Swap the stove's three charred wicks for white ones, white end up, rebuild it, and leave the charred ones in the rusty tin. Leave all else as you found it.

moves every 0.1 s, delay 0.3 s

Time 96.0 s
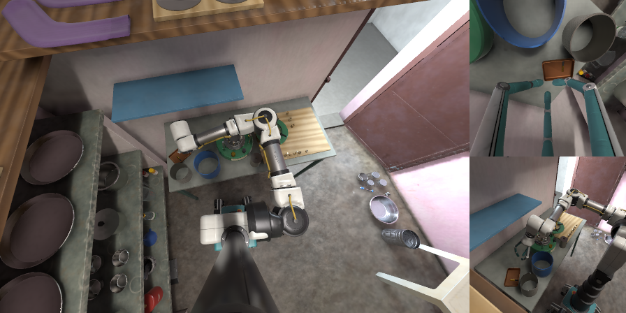C569 R424721349475595519405480478023t500482699i516509700m484509700e533642340

R564493497497495495500e557493494
R564493498497495496500e557495491
R564496497498495496500e558498488
R564496498498495496500e557499485
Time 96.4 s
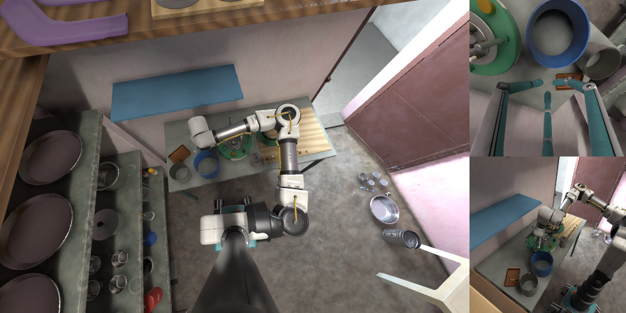C569 R450716348479597515405484472023t500482699i516509700m484509700e559636340

R564498497498495495500e556499482
R564498498498495495500e557498478
R564500497498495495500
R564501497498495496500
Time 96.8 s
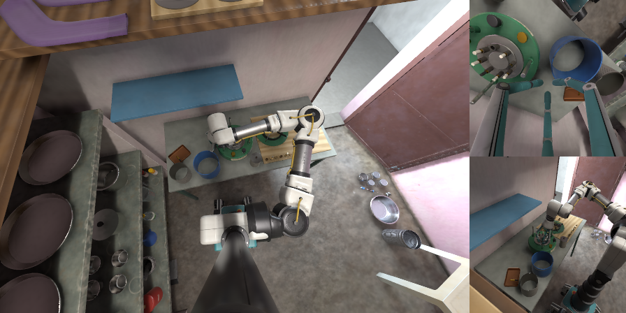C569 R473714348482598511407487467023t500482699i516509700m484509700e579635335

R564502497498496496500
R564503498498496496500
R564505498498495495500e549507465
R564506498498495495500e546508463
